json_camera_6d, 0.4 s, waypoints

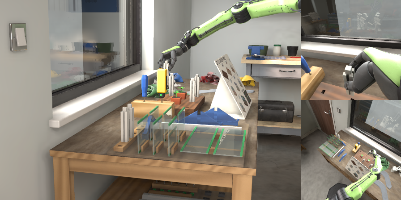R 81 -164 2127, -17 90 -39, -96 -7 27, 20, tips 14 29 124, 24 63 126, 7 64 125, -10 43 56. Base. Camera 451, 0 -98 -19
{"arm": {"position": [0.081, -0.164, 2.127], "rotation": [-0.218, -0.425, -0.879, -0.961, -0.066, 0.270], "gripper": 0.020, "thumb": [0.014, 0.029, 0.124], "index": [0.024, 0.063, 0.126], "middle": [0.007, 0.064, 0.125], "ring": [-0.010, 0.043, 0.056]}, "base": [0.000, 0.000, 0.000]}

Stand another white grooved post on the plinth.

{"arm": {"position": [0.081, -0.120, 2.136], "rotation": [-0.217, -0.426, -0.878, -0.962, -0.060, 0.267], "gripper": 0.005, "thumb": [0.015, 0.037, 0.122], "index": [0.023, 0.058, 0.125], "middle": [0.006, 0.062, 0.124], "ring": [-0.010, 0.042, 0.056]}, "base": [0.000, 0.000, -0.001]}
